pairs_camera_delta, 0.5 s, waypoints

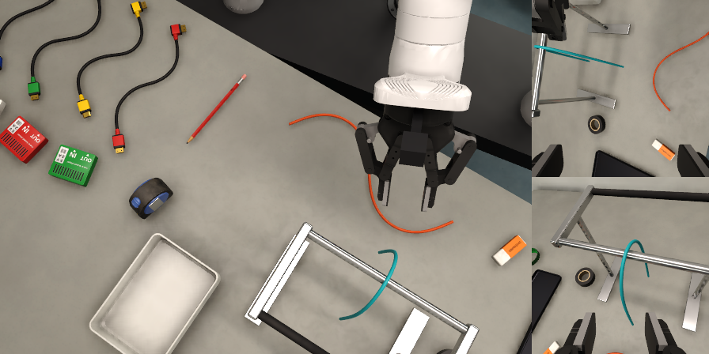R 172 15 645, 2 85 52, -96 -14 25, 40. L 340 -32 629, -39 55 74, 30 -69 66, 85. Camera 948, 0 -23 -97

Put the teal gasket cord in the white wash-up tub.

R: position x=+2 y=+87 z=+49 rotation rx=-0.5 ry=+0.2 rz=+0.3 | L: position x=+0 y=+0 z=+0
